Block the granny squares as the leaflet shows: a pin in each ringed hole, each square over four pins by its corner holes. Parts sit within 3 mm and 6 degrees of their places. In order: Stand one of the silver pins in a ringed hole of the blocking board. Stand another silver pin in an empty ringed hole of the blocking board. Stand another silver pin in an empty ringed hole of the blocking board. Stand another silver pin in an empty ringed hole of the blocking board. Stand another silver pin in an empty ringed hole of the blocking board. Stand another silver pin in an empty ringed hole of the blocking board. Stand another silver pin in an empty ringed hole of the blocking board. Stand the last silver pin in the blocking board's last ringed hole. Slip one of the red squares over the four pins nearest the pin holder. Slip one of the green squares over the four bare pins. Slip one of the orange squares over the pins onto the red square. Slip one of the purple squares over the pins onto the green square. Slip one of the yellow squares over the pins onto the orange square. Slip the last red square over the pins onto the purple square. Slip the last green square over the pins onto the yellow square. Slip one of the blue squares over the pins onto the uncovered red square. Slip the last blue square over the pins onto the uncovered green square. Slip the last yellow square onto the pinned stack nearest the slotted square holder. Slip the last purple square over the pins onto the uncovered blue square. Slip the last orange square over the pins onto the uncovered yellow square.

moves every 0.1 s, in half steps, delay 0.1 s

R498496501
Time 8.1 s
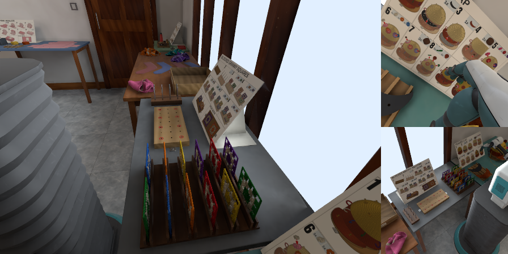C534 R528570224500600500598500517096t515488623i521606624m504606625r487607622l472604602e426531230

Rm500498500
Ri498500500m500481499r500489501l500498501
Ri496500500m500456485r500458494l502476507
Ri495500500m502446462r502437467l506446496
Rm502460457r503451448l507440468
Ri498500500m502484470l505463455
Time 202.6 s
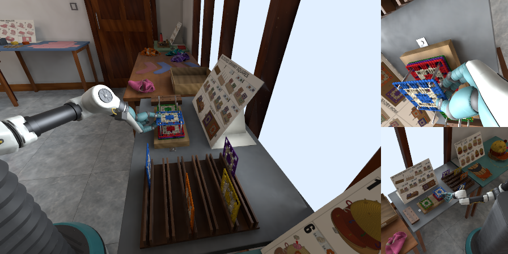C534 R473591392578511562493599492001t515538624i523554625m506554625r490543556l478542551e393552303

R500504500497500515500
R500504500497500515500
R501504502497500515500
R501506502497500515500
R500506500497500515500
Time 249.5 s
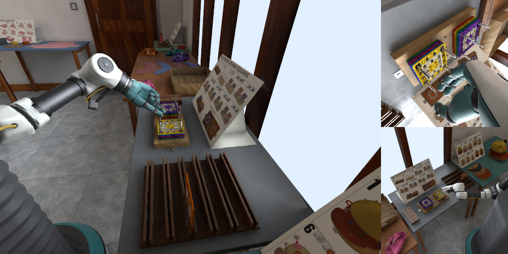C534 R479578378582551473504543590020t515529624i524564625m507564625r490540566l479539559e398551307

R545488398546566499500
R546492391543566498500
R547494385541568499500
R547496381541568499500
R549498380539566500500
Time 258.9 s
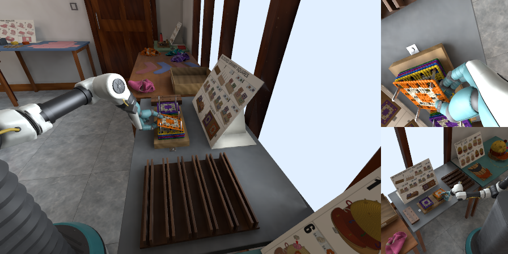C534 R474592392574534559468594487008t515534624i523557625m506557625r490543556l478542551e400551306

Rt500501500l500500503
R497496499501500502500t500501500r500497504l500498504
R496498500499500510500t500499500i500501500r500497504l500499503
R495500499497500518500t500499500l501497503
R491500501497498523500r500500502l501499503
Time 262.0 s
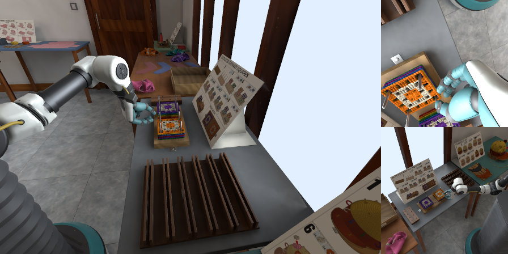C534 R468584388563552558447583483011t515534624i523560625m506560625r490540566l479539559e408549302

R583492455482484469500
R571516464486484464500
R550526474493490472500
R530520480497496483500
R513508490
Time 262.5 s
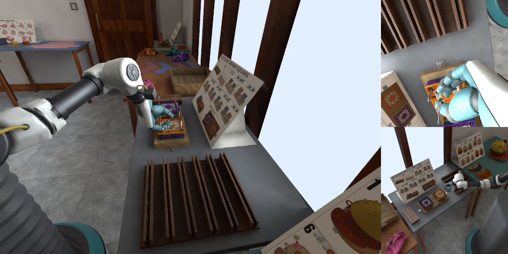C534 R487584377567544560470590468011t515533624i523560625m506560625r490540566l479539559e416546295

hold
R500498500
R498498501
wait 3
R497496502
hold
hold
R498498501
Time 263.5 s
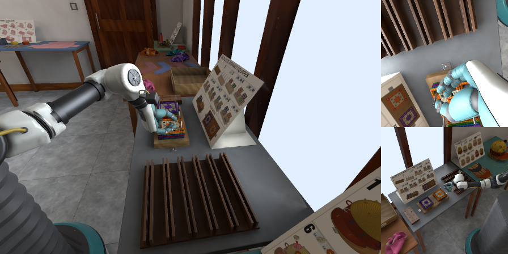C534 R489585376568542560473591468011t515533624i523560625m506560625r490540566l479539559e416546294

hold
R498506501
R498518501
R498528501
R497532499
R498530501
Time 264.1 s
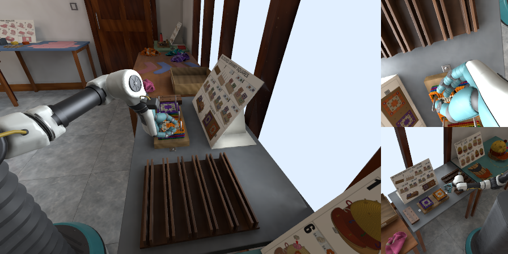C534 R489590376568542560473591468011t515533624i523560625m506560625r490540566l479539559e415547295

R497528502
R498518504
R497508506
R498498508
hold
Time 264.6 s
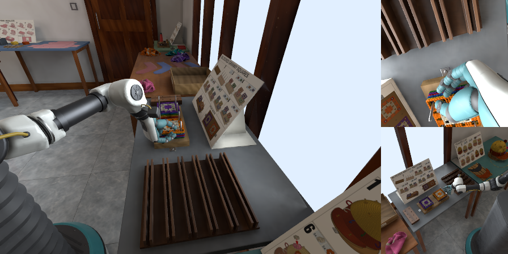C534 R489595377568542560473591468011t515533624i523560625m506560625r490540566l479539559e413547297

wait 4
R499498498
hold
hold
hold
R499486491
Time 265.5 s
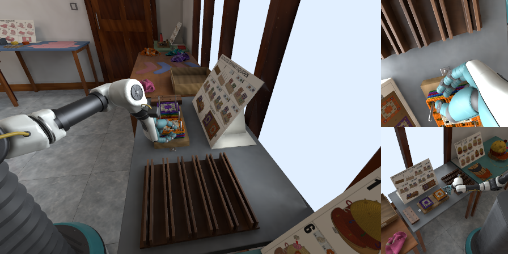C534 R489595377568542560473591468011t515533624i523560625m506560625r490540566l479539559e413547297

R500472484
R497454479500498500500
R490440478t500493500i500507500m500507500
R475434473t500481500i500519500m500519500
R459434473
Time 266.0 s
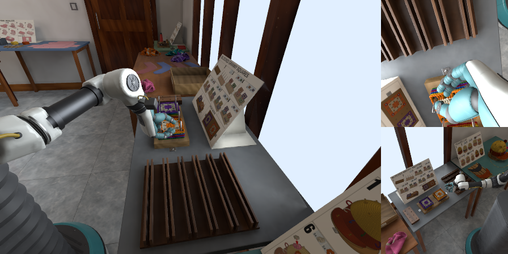C534 R487586373568542560473591468019t515530624i523564625m506564625r490540566l479539559e416546291

R451436471i500512500
R449440472t500496500
R459452477
R470464485
R485480495
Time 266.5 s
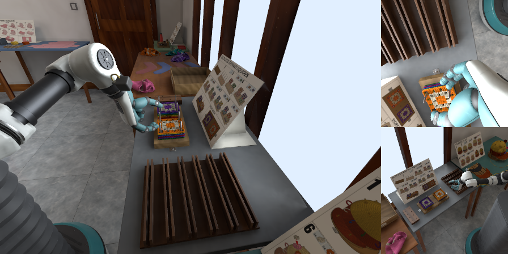C534 R476571365568542560473591468050t515514624i523579625m506579625r490540566l479539559e417544279

hold
hold
hold
hold
hold
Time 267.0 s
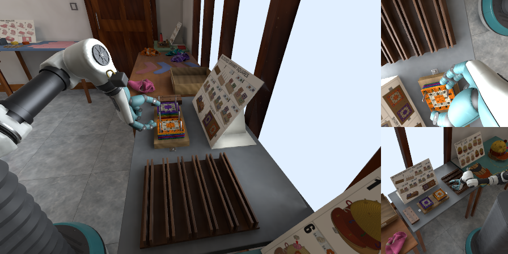C534 R475570365568542560473591468050t515514624i523579625m506579625r490540566l479539559e417544277

hold
hold
hold
hold
hold
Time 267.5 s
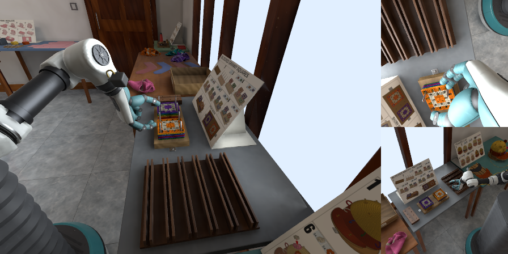C534 R475570365568542560473591468050t515514624i523579625m506579625r490540566l479539559e417544277

done
